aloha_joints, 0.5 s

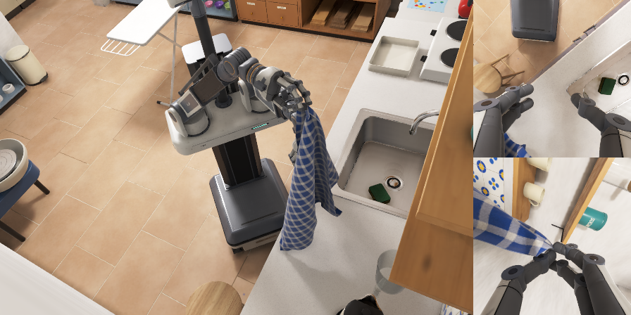R joints -25 135 244 0 -50 -23, 693 133 1650, 90 42 -8, -10 40 91, 0, tips 0 -2 145, 12 9 148, -12 -4 145. L joints 6 109 26 0 -108 -94, 474 217 1097, 1 1 -100, -4 100 1, 54, tips 0 36 145, 12 -35 147, -12 -35 146. Torso joints 689. Camera 1329 -107 2336, -62 4 -78, 28 94 -17
[0.106, 1.899, 0.026, -0.005, -1.885, -1.643, 0.43, 0.000, 0.036, 0.145, 0.012, -0.035, 0.147, -0.012, -0.035, 0.146, -0.442, 2.364, 0.244, -0.009, -0.877, -0.406, 0.00, 0.000, -0.002, 0.145, 0.012, 0.009, 0.148, -0.012, -0.004, 0.145, 0.689]

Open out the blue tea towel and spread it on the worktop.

[0.114, 1.881, 0.026, -0.006, -1.880, -1.606, 0.43, 0.000, 0.036, 0.145, 0.012, -0.035, 0.147, -0.012, -0.035, 0.146, -0.469, 2.361, 0.248, -0.006, -0.882, -0.401, 0.00, 0.000, 0.025, 0.126, 0.012, -0.019, 0.133, -0.012, -0.022, 0.133, 0.689]
